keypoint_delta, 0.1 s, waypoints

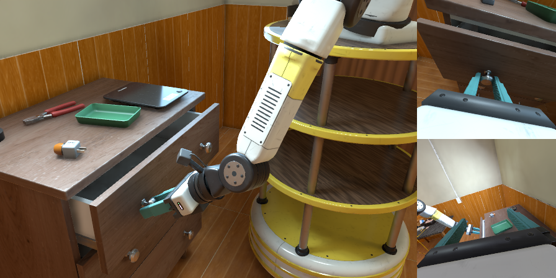R -105 74 1111, -40 19 -90, -91 6 42, 110. L -128 494 652, -75 57 34, 41 0 91, 34. Camera 547, 0 44 90, 100 0 0

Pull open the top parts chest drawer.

R500500500500501499500501499 L544499481496500491504500510
